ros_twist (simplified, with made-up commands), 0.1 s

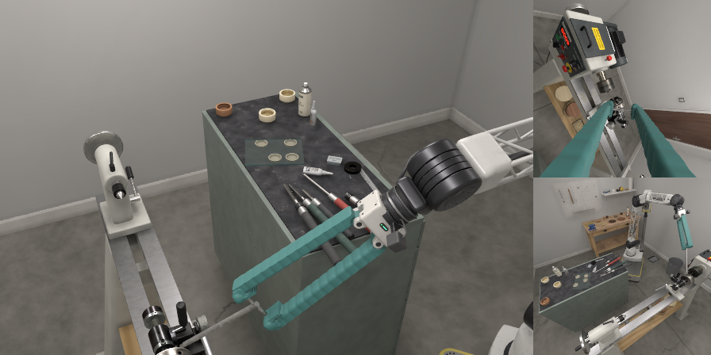R 748 632 455, 66 34 -67, 69 8 72, 59. Camera 487 1253 1262, 29 -74 -60, -93 -36 -1

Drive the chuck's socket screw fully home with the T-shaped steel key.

twist: {linear: {x: 0.005, y: -0.008, z: -0.024}, angular: {x: 0.03, y: -0.01, z: 0.00}}
gripper: {position: 0.050}
